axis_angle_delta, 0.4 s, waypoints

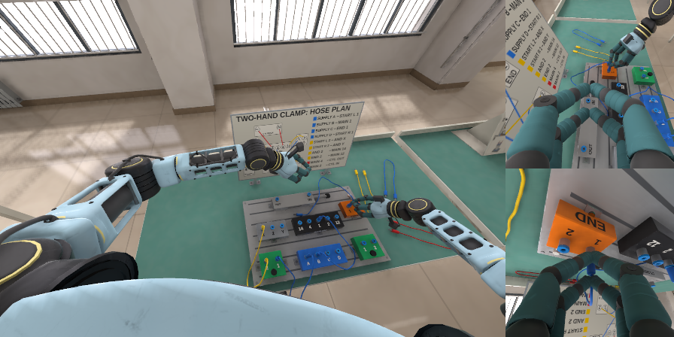R 509 -376 78, 38 45 -81, -76 65 0, 0, tips 19 -2 130, 19 7 133, -19 6 132, -19 -4 131. L 503 -99 278, 33 -73 -60, -91 -41 0, 0, tips 19 7 131, 19 -6 130, -19 -7 130, -19 7 130. Base. Camera 127 12 765, 58 11 -81, 18 -98 0

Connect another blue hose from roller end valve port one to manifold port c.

right position: -0.1 0.0 -0.1; rotation: -0.77 0.57 0.27 0.3; gripper: 1.3; thumb: 0.0 -1.2 0.1; index: 0.0 0.8 -0.1; middle: 0.0 1.1 -0.1; ring: 0.0 -1.4 -0.1
left position: -0.1 0.0 0.0; thumb: 0.0 -0.3 -0.1; index: 0.0 0.3 -0.2; middle: 0.0 0.4 -0.1; ring: 0.0 -0.3 -0.2
base: 0.0 0.0 0.0
